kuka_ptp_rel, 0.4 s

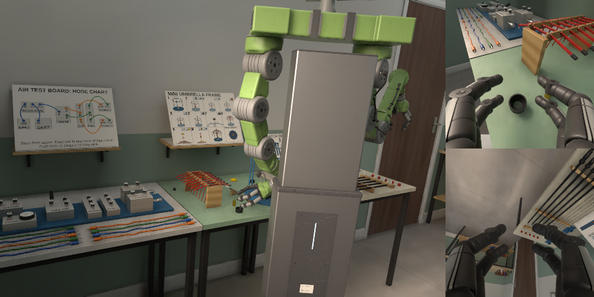R joints 43 -6 61 87 115 154 13, 428 -519 439, 35 -31 -88, 53 84 -9, 39, tips 18 -28 147, 18 27 146, -18 27 146, -18 -27 146. L joints -45 -15 29 49 84 141 -6, 285 216 63, 1 88 -47, 100 -1 0, 53, tips 18 35 146, 18 -34 147, -18 -34 146, -18 34 147. Torso joints 806. Base. Camera -1236 337 639, 98 -1 -22, 0 -100 7

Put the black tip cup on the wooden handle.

R: PTP_REL {A1 -0.06, A2 -0.03, A3 0.04, A4 0.00, A5 -0.07, A6 0.02, A7 0.01}
L: PTP_REL {A1 0.39, A2 -0.60, A3 0.03, A4 0.51, A5 0.21, A6 0.19, A7 0.30}
L: GRIP(52.7)
